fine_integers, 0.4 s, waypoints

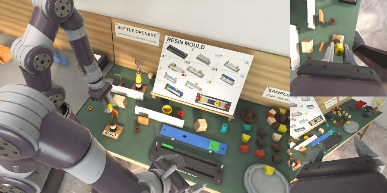R 381 -233 339, 81 18 -55, 24 -97 4, 94. L 276 217 179, 21 -24 -95, -74 -67 1, 30. Base. Camera 144 -449 961, 28 62 -73, 92 -39 2
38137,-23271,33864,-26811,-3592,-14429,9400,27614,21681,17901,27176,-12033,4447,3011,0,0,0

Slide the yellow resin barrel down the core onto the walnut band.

38133,-23271,33862,-26802,-3596,-14431,9400,28321,21153,16761,27153,-12025,4525,0,-3,-2,0
